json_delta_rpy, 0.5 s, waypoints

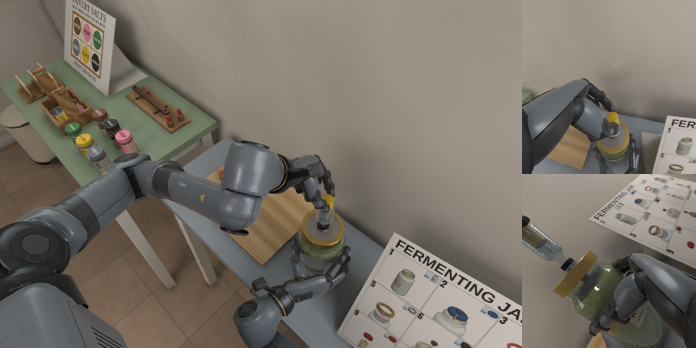R 543 62 909, 81 59 -8, 59 -81 1, 96, tips 17 -13 122, 29 107 123, 6 106 124, -18 105 121. L 552 76 1090, 24 -47 -85, -79 -60 11, 9, tips 17 -28 124, 25 -62 125, 6 -45 65, -13 -42 58. Base. Camera 244 -160 1630, 36 52 -77, 78 -62 -6

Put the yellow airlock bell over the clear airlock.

{"right": {"position": {"x": 0.7, "y": -0.7, "z": -0.1}, "rotation": {"roll": 0.0, "pitch": 0.0, "yaw": -0.1}, "grip": 0.92, "thumb": {"thumb_x": -0.9, "thumb_y": 31.0, "thumb_z": 3.0}, "index": {"index_x": 5.0, "index_y": -18.9, "index_z": 5.0}, "middle": {"middle_x": 3.0, "middle_y": -16.9, "middle_z": 1.0}, "ring": {"ring_x": -7.0, "ring_y": -10.9, "ring_z": 2.0}}, "left": {"position": {"x": 0.3, "y": -0.3, "z": -0.1}, "grip": 0.14, "thumb": {"thumb_x": -0.3, "thumb_y": 3.5, "thumb_z": 0.2}, "index": {"index_x": 0.1, "index_y": -3.0, "index_z": 0.4}, "middle": {"middle_x": 0.0, "middle_y": 0.0, "middle_z": -0.4}, "ring": {"ring_x": 0.0, "ring_y": 0.0, "ring_z": -0.6}}}
